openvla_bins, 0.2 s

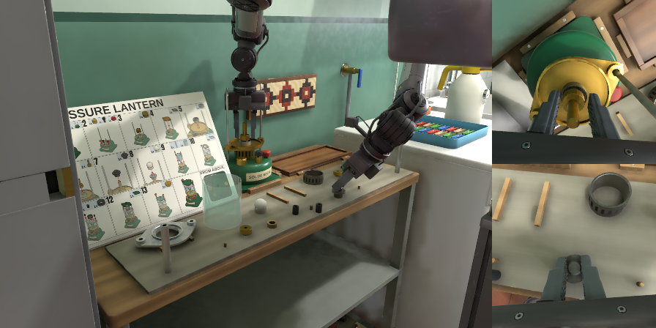R 243 53 1025, -47 65 60, 59 -27 76, 17. L -3 -86 1127, 0 94 33, 100 -1 3, 34. Base. Camera 433, 0 -94 -33

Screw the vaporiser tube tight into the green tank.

128 128 128 128 128 128 31 128 128 128 128 124 126 46 128 128 128
